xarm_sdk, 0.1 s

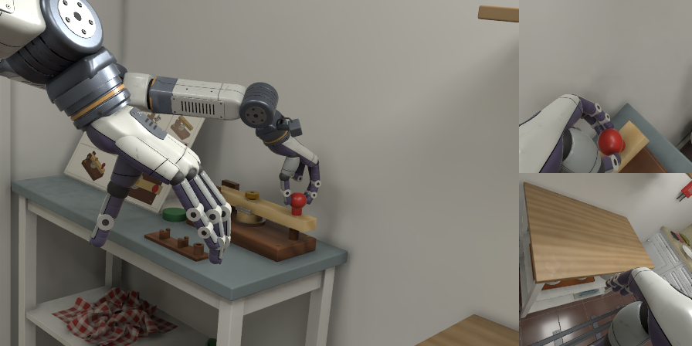R 488 -282 1161, 0 0 -100, 100 0 0, 96, tips 15 -12 123, 21 106 124, 4 106 125, -13 107 122, -28 104 102. L 693 480 1002, 1 0 -100, -85 -53 -1, 31, tips 15 -23 124, 24 -69 125, 6 -69 125, -10 -43 56, -22 -42 50. Base. Camera 562 -963 1409, 3 97 -24, 100 -1 8
right.set_servo_cartesian([488.1, -282.2, 1161.0, 180.0, 0.0, 90.0])
right.set_gripper_position(850)
right.move_thumb(14.9, -12.0, 123.1)
right.move_index(21.1, 105.6, 124.2)
right.move_middle(3.9, 106.3, 125.3)
right.move_ring(-12.5, 106.7, 121.6)
right.move_little(-28.1, 104.4, 102.2)
left.set_servo_cartesian([693.2, 479.8, 1002.1, -179.6, -0.3, -57.8])
left.set_gripper_position(274)
left.move_thumb(15.2, -22.7, 124.1)
left.move_index(24.2, -68.8, 125.4)
left.move_middle(6.1, -68.6, 124.9)
left.move_ring(-10.4, -43.3, 55.9)
left.move_little(-22.3, -41.6, 50.3)
base.move(0.0, 0.0, 0.0)

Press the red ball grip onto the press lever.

right.set_servo_cartesian([488.4, -281.8, 1160.9, 180.0, 0.0, 90.0])
left.set_servo_cartesian([692.4, 480.4, 995.2, -179.8, -0.2, -57.8])
left.set_gripper_position(140)
left.move_thumb(17.2, -52.7, 114.1)
left.move_index(21.2, -51.8, 120.4)
left.move_middle(6.1, -55.6, 119.9)
left.move_ring(-10.5, -43.5, 55.9)
left.move_little(-21.3, -41.6, 51.3)
